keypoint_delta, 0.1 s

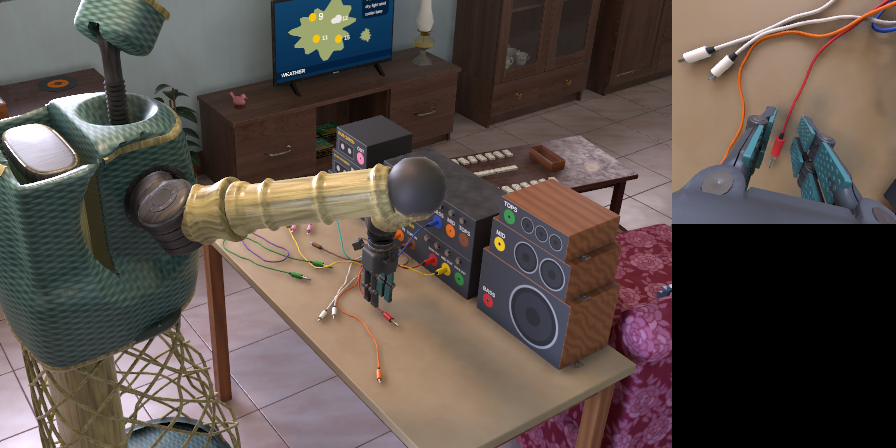R 123 1296 1788, -1 100 0, 83 1 56, 30. Base. Camera 1350, 1 52 86, 100 -1 0

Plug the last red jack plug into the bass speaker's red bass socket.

R502511499502501498503500497 B500500500
